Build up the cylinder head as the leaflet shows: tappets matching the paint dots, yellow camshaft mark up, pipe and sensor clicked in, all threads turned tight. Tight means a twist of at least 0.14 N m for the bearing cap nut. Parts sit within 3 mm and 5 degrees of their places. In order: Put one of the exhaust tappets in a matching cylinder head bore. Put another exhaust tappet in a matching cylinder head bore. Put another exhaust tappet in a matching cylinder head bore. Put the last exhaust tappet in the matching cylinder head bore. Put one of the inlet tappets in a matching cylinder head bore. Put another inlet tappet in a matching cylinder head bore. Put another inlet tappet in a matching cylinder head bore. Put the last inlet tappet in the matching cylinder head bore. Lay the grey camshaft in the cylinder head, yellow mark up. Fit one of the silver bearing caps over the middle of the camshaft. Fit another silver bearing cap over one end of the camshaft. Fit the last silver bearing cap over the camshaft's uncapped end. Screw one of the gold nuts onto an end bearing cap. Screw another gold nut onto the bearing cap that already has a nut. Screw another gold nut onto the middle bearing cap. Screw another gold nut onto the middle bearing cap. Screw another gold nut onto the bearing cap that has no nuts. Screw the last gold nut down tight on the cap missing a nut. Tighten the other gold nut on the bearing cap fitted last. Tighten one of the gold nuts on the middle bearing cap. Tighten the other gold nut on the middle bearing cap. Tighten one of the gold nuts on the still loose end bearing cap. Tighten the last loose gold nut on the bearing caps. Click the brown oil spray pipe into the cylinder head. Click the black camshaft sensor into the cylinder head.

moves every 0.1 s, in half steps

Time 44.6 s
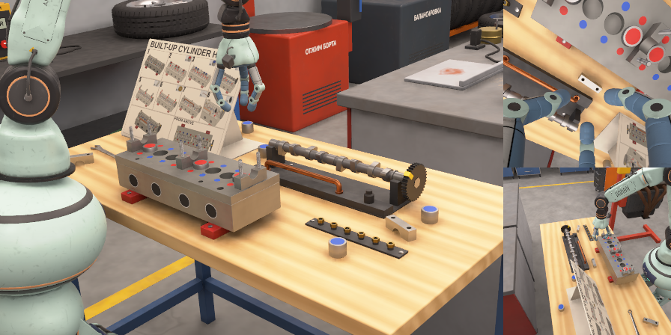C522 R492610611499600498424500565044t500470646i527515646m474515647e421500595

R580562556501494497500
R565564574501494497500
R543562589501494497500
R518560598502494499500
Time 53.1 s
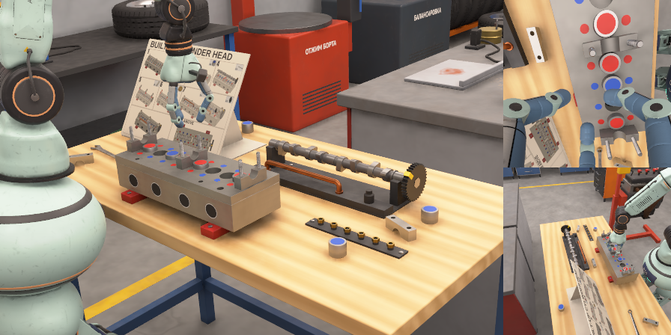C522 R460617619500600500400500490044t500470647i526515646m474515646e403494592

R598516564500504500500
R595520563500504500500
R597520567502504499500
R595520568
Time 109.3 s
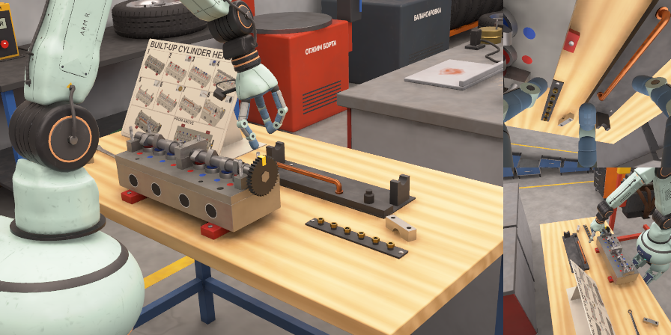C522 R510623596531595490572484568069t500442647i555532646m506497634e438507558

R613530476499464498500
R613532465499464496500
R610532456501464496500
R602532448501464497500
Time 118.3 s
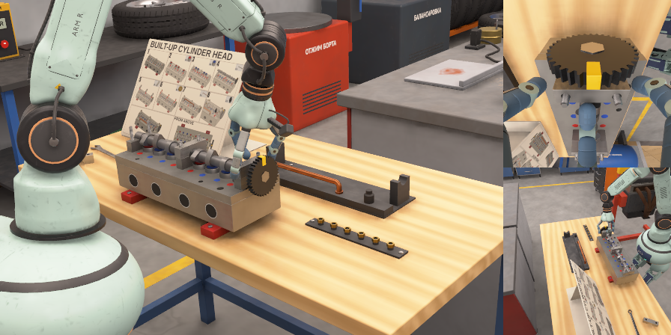C522 R491626572477595522406484470070t500441646i554533647m506497633e443505546

R497452503500498500500
R487438524500484500500
R477440553501468502500i501499500
R466468583499450503500
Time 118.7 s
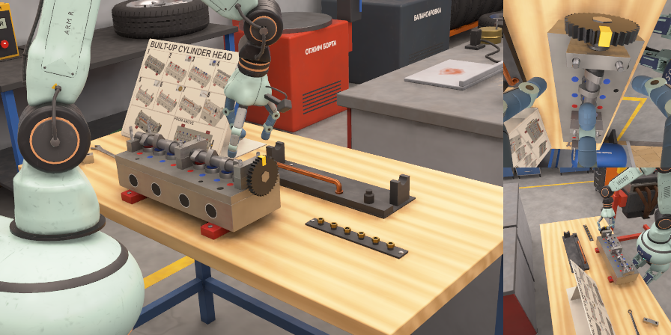C522 R488614577474595519410484459070t500441646i554532647m506497634e436503546

R454498602501436502500t500501500
R443514608501432502500
R435516602501436502500
R429516598503436501500
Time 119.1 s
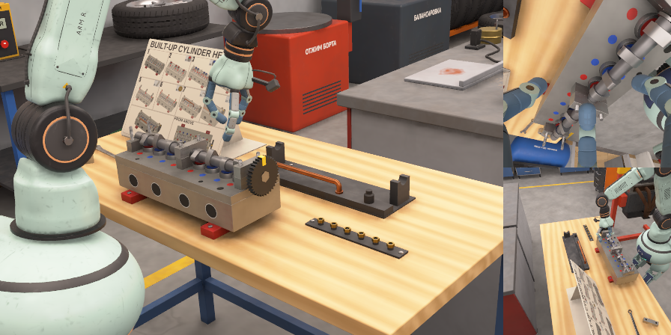C522 R476615600468595503441482421069t500442646i555531647m506497634e438506555

R427514597503436501500
R423514594503438501500
R420514589503442503500
R414514586501442504500
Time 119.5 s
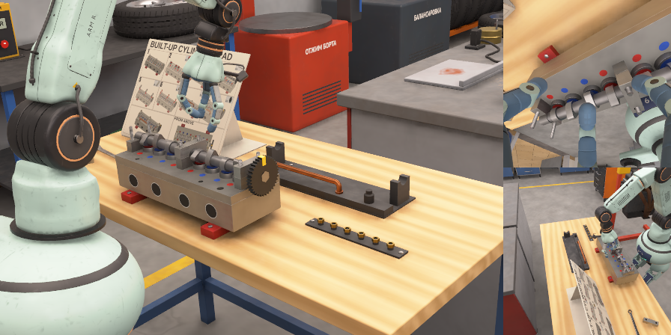C522 R459618620469594488484483403069t500442646i555531647m506497634e437510567

R412514585501442502500
R410514582501446502500
R407514577501448502500
R403512574503448501500
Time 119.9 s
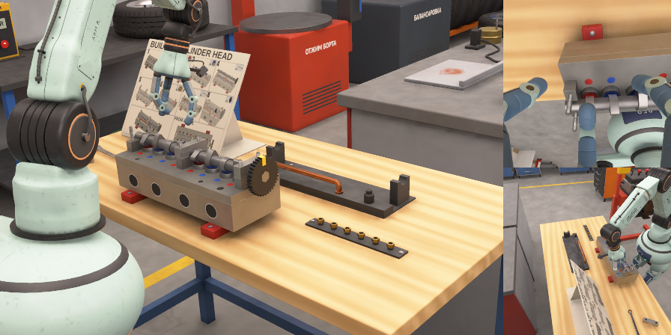C522 R439621638476594476526482405069t500442646i555531647m506497634e432517581

R401512572503448501500
R399512569501450502500
R397512563501452502500
R395510557501452502500
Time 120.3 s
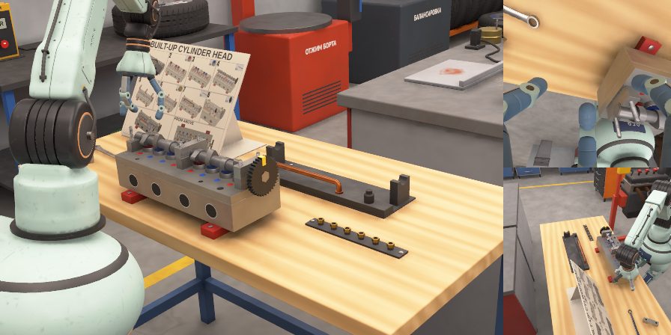C522 R417623653487594468561483423069t500442646i555531647m506497634e421526594

R393510552501452502500
R389512545501454502500
R388514537500456500500
R390528531500458500500
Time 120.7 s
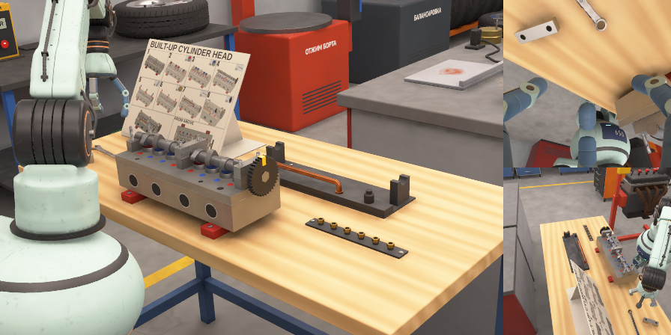C522 R393626663499594465585482450069t500442646i555531647m506497634e407537604

R397548527501462502500
R424570519501472502500
R454582513500482500500
R479574506
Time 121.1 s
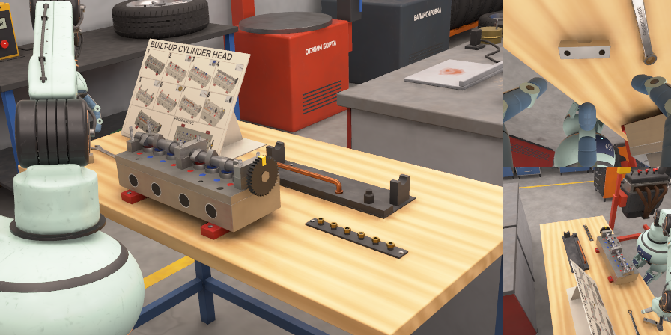C522 R376640667507593465594482471069t500442646i555531647m506497634e395552610

R492552503503498501500
R500526500
hold
R500502500
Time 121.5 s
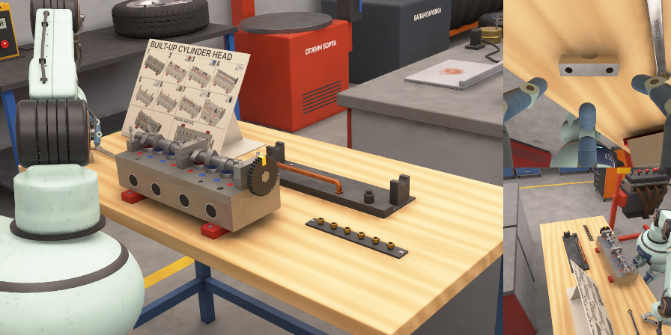C522 R375647668507594466594483471069t500442646i555531647m506497634e394555612

hold
R500500500
hold
R502510499
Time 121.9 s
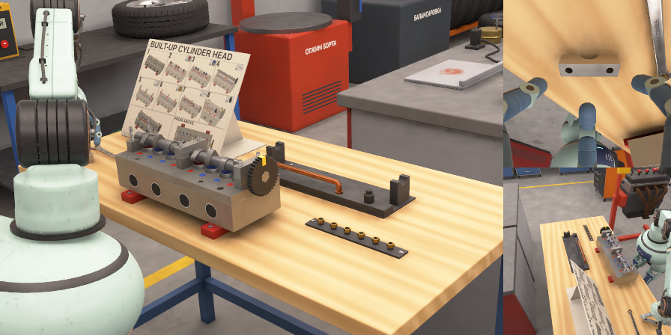C522 R375647668507594466594483471069t500442646i555531647m506497634e394555612

R503530501499500498500
R503544501
R503546501
R502532499
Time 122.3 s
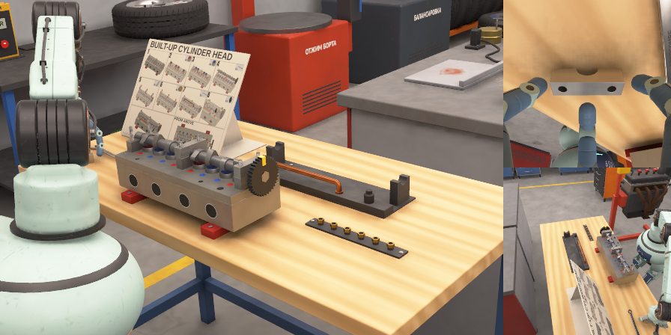C522 R376656668507594465594482471069t500442646i555531647m506497634e394559613

R500514500
hold
hold
Rt500511500i493496500
Ri491495501
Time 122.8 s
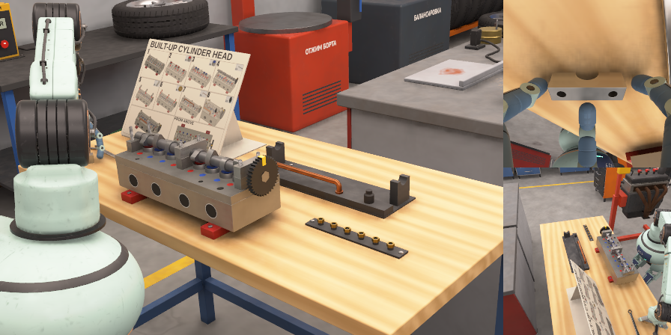C522 R375657668507594466594482471066t500445646i554531647m506497634e394560614

Ri491495500
Rt500504500i491495500
Rt500504500i491495500
Rt500506500i492494500
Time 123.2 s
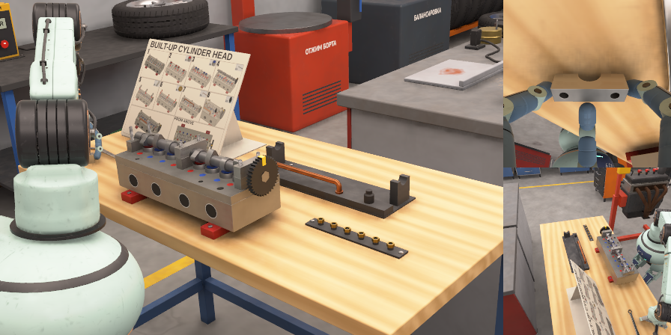C522 R375657668507594466594482471056t500452647i545528647m506497634e394560614

Rt500507500i493493500
Rt500508500
Rt500509499
hold
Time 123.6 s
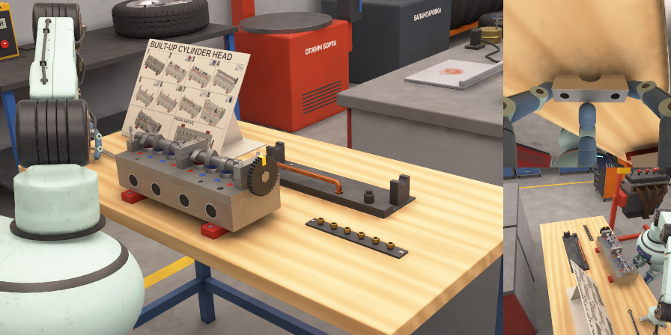C522 R375657668507594466594482471055t500453647i545528648m506497634e394560614

hold
R501476497500498500500
R508452493500496500500
R532440476500490500500
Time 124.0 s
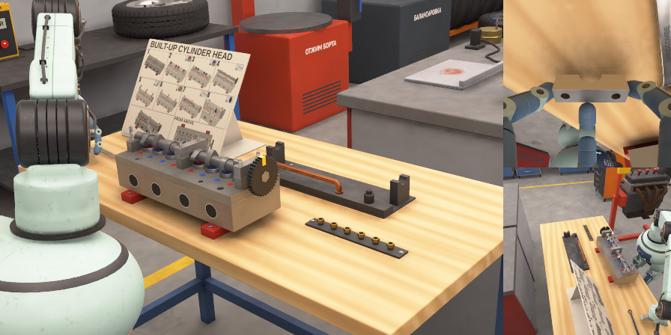C522 R376652667508594466595482473055t500454647i545528648m506497634e394556612

R558442455500482500500
R576438445500478500500
R582438438500476500500
R581440436500474500500
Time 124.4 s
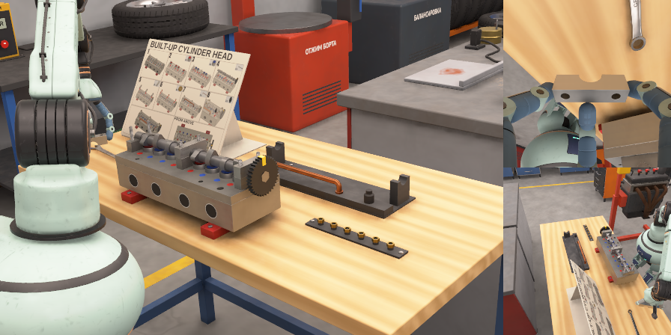C522 R391639656512594468598483488055t500454647i545529648m506497634e403536602

R581440436499474498500
R584440438499474498500
R584440438499474498500
R582440438497474499500
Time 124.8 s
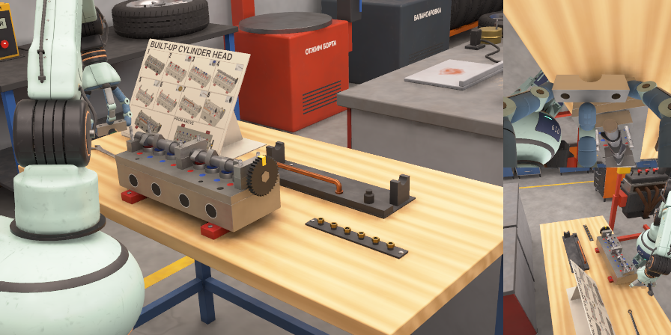C522 R410626642519594472598483507055t500454647i545529648m506497634e411519587

R581440436498474501500
R578444440500476500500
R570452447499478498500
R550478463497484499500
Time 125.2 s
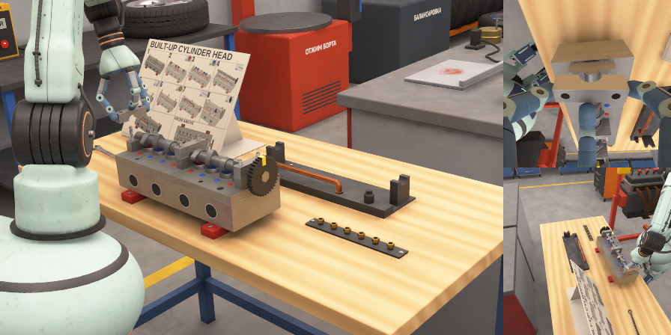C522 R426614629523594476595483525055t500454647i545529648m506497634e417508570

R529504481497490499500
R514508493
hold
R500500500
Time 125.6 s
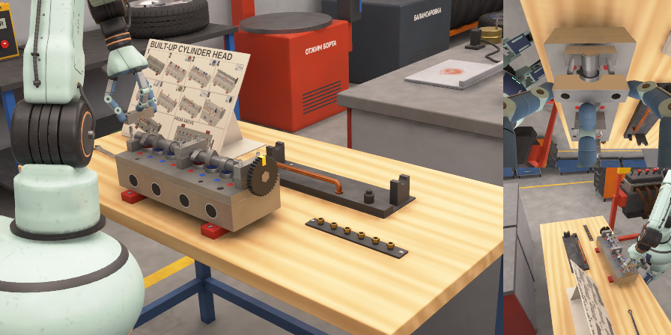C522 R430614626524594476594483529055t500454647i545529648m506497634e418507568

hold
hold
hold
R499516503500498500500
R499532504
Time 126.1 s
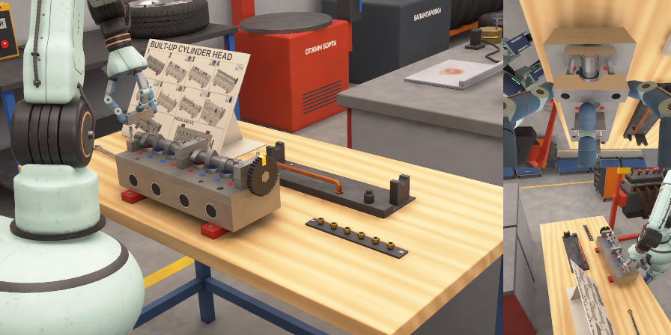C522 R430616626524594476594483530055t500454647i545529648m506497634e418508569

R499542504
R501542502
R500532500
R500520500
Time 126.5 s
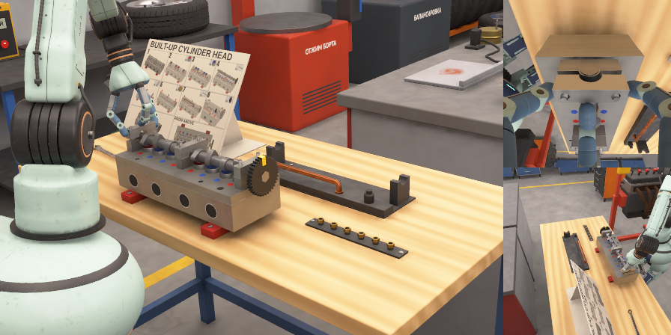C522 R430624627525594476594483530055t500454647i545529648m506497634e418510574

R500510500
hold
hold
Rt500487500i509505499
hold
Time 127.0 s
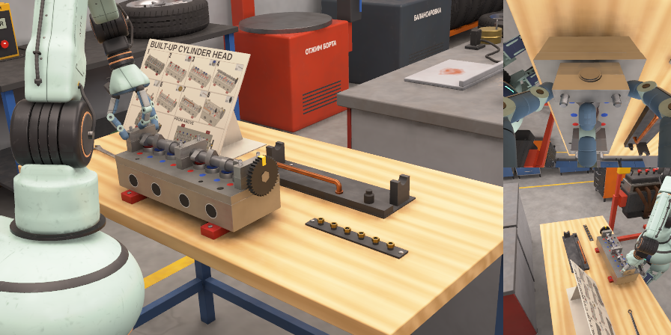C522 R430625627524594476594483530057t500452647i546529648m506497634e418511574

R500502500t500488499
R500502500t500494499i506503499
Rt500499500i502500500
Rt500502500
Rm499499501
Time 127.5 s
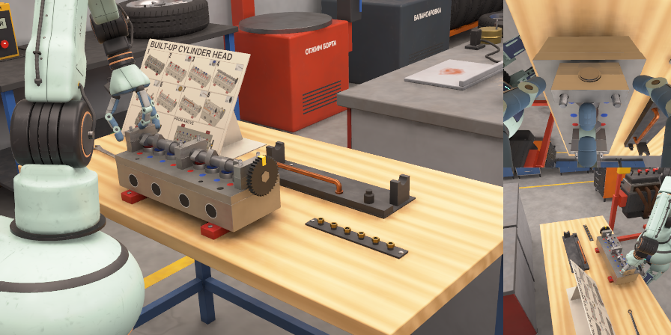C522 R430626627525594476594483530070t500442646i555533647m506497633e418511575

Rt500502500i499499500
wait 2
R500490500m499499501
R500478500m499499502
R500474500m500500501
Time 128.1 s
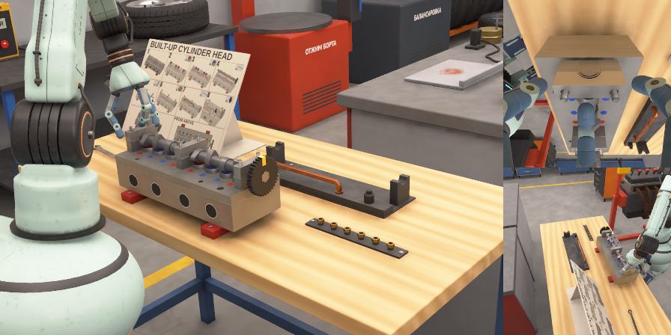C522 R430623627525594476594483530069t500442646i554532647m505496635e418510573

R500476500i501500500m501501499
R500486500
hold
R500500500
hold
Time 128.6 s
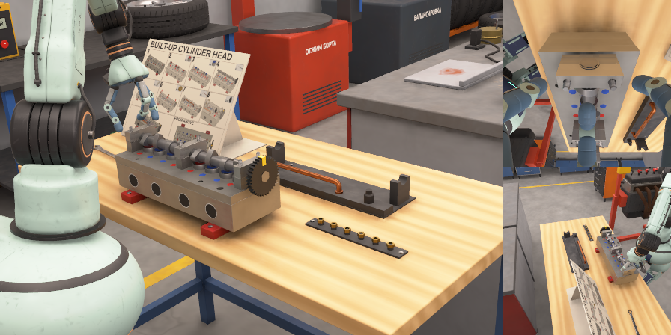C522 R430620627525594476594483530069t500442646i555532647m506497634e418509572

R500496500t500508500i495497500m480512512
R500478500501498502500t500514500i490494500m478512513
R508460499i490494500
R543466495503490501500t500512500i490494500
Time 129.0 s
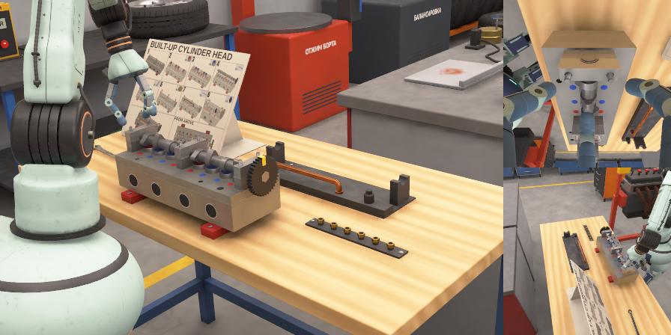C522 R431615627524594477594484531060t500454646i547527647m487507646e419508569

R580482492504480505500t500512500i490494500
R601498486505474507500t500512500i490494500m499501500
R611508479506470506500t500512500i490494500
R611512470506468506500t500512500i490494500
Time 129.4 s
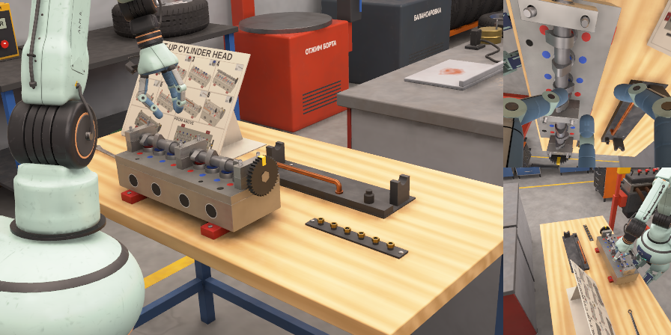C522 R452614624523596485587487547044t500469647i535521647m484509646e424505562

R610512462505470507500t500512500i489494500
R609512454505470507500t500505500i489494500
R606512451505470507500t500505500i489493500
R604512445503470508500t500501500
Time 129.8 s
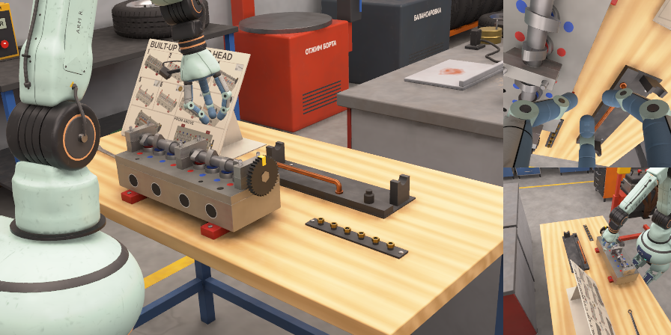C522 R476617615519598493575490565027t500479647i522513647m484509646e429504557

R600512442503470508500t500505499i497498498m505497498
R599512438503470508500t500502500i496498500m500500501
R597512433501470508500t500504499i494497498m504498498
R594510430501472508500t500499501i497499501m498501501
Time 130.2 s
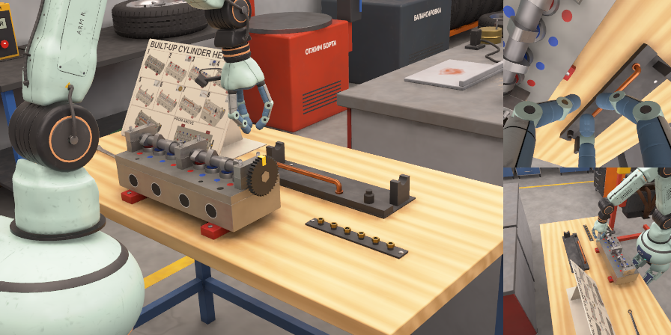C522 R497620601512599499559494581018t500483646i517510646m486508646e436505556

R590510427500472506500i499499500
R588512421498472507500
R582512417498472507500
R574516411498470507500
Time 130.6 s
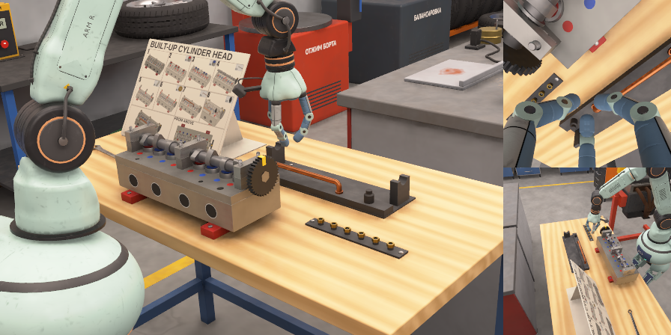C522 R516622584505600501541497591019t500482647i515509646m485509647e447509554

R563524411498472507500
R551550424498478505500
R538580441497484503500
R522596467497490503500
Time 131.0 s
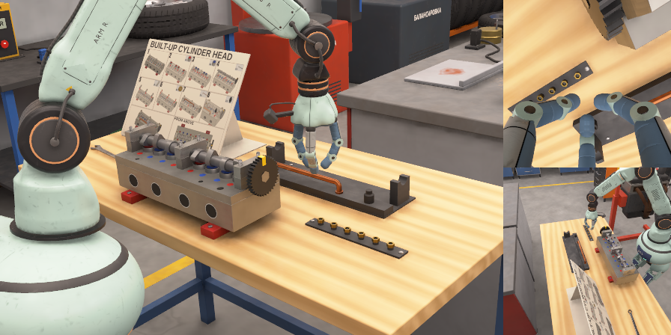C522 R528633567500600501525499597019t500482647i515509646m485509647e461516551

R509594484
R504572494499498498500
R499550498
R498526501
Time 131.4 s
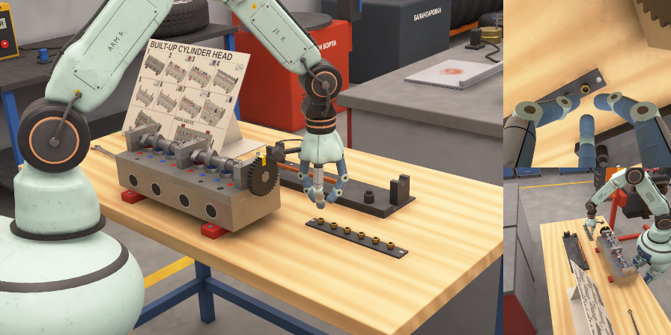C522 R529649565499600500522500597019t500482647i515509646m485509647e470523553

hold
hold
hold
R497518497
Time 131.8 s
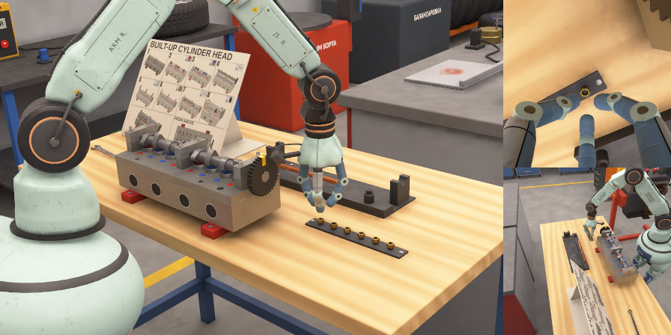C522 R529651565500600500522500597019t500482647i515509646m485509647e470523553

R495536493500502500500
R496540495
R497532499
R498518501499500498500
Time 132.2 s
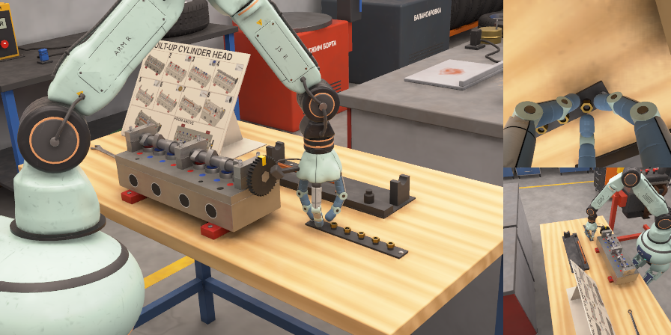C522 R528659564500600500523500597019t500482647i515509646m485509647e474527554

hold
hold
Rt500506500i496498501m505498500
hold
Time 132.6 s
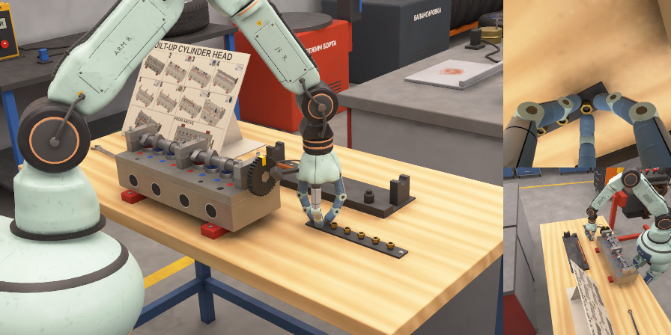C522 R528659564500600500523500597015t500485647i514508647m487508647e474527554

Rt500506500i496498500m505497500
Rt500503498i496498498m503498498
Rt500506497i493496496m507496496
Ri492496496m507496496
